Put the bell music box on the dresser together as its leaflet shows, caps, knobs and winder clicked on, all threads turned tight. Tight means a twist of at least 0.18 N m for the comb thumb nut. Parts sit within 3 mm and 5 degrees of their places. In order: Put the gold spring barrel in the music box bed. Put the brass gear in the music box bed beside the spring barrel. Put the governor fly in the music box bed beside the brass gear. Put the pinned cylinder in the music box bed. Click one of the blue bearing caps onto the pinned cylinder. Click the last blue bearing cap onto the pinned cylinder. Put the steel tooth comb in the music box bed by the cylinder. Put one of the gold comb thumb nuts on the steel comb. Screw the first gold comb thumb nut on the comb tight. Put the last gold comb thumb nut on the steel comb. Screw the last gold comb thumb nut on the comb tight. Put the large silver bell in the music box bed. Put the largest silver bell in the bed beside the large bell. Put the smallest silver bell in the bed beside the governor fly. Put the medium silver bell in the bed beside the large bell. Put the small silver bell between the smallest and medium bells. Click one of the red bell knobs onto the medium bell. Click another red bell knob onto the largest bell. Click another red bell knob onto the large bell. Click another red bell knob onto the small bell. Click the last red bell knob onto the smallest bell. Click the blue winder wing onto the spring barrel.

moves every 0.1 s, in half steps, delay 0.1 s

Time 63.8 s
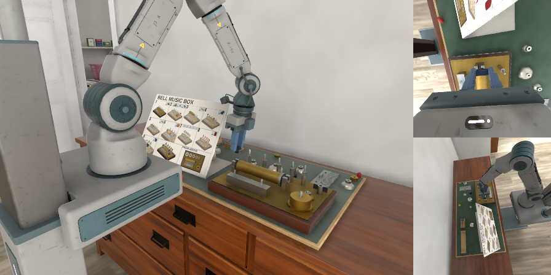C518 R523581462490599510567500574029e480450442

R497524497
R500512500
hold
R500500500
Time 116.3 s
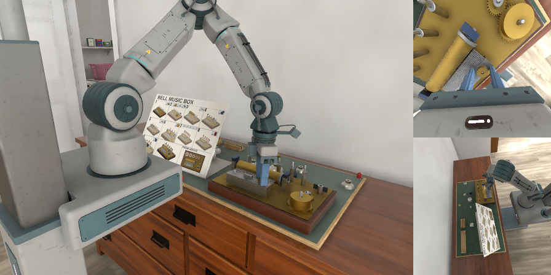C518 R538592424500600500518500402035e491466458

R500498500499382499500
R500500500500382500500
R501500499500382500500
R500500500500382500500
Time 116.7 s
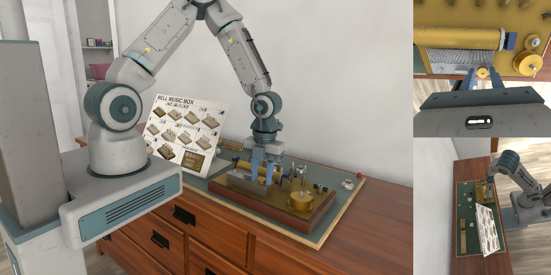C518 R538592424500600500588500452035e493461448

R497500500500382500500
R499500499500384500500
R500500497500384500500
R500500500500382500500
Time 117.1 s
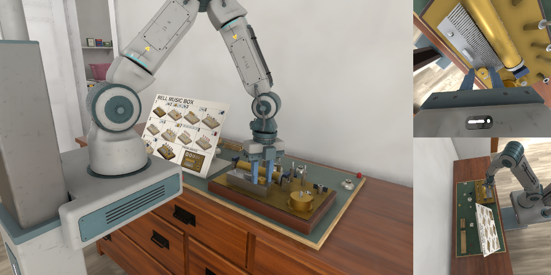C518 R538592424500600500593500537035e494458438

R500500500499382499500
R500500500499384499500
R500498500500384500500
R500498500500382500500
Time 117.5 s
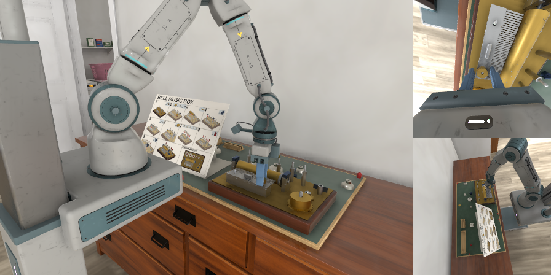C518 R539592424500600500531500595035e496456429

R499500499500382500500
R499502499499384501500
R500500500499384501500
R500500500500382500500
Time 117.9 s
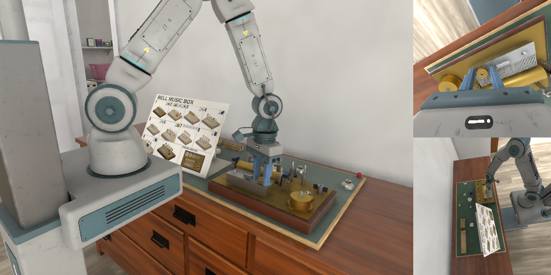C518 R539592424500600500446500584035e497455420

R499500499500382500500
R499500499500384500500
R500500500500384500500
R500500500500384500500
